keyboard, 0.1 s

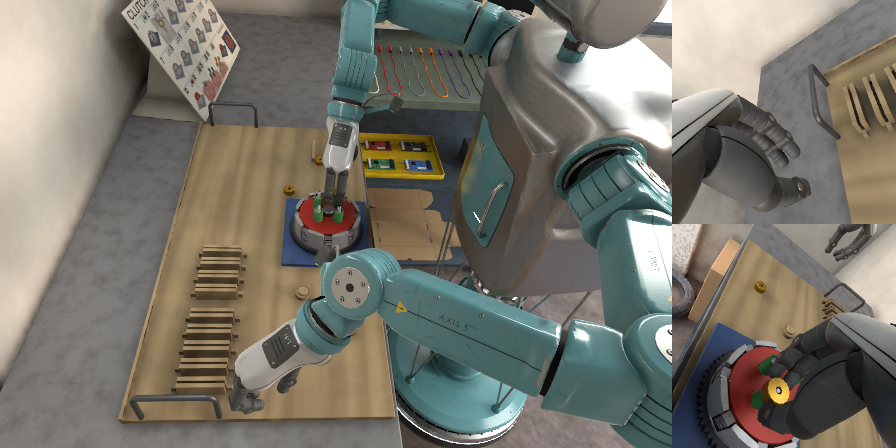R 53 591 659, 2 100 3, -28 3 -96, 25, tips 14 27 124, 24 68 126, 6 67 125. L -40 581 257, 0 100 0, 89 0 45, 21, tips 15 -29 125, 23 -64 126, 7 -65 126. Base. Camera 1552, 6 72 69, 100 -8 0

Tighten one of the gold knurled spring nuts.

R> q10 x5 thumb 0 3 0 index 0 -3 0 middle 0 -2 0
